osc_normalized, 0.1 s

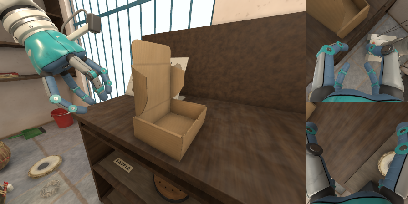R 360 -479 189, 35 8 -94, -62 -73 -29, 126, tips 0 -90 112, 90 0 112, 0 90 112, -90 0 112. L 401 98 171, 6 -50 -86, -63 -69 36, 53, tips 0 33 123, 33 0 123, 0 -33 123, -33 0 123. Base. Head -5 21. Camera 170 -7 245, 93 -7 -35, -8 -100 0

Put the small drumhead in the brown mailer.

[-0.037, -0.094, -0.032, 0.018, 0.053, -0.149, -1.00, 0.000, 0.000, 0.000, 0.000, 0.000, 0.000, 0.000, 0.000, 0.000, 0.000, 0.000, 0.000, 0.000, 0.000, 0.000, 0.000, 0.000, 0.000, 0.16, 0.000, 0.000, 0.000, 0.000, 0.000, 0.000, 0.000, 0.000, 0.000, 0.000, 0.000, 0.000, 0.000, 0.000, 0.000, 0.000, 0.000]
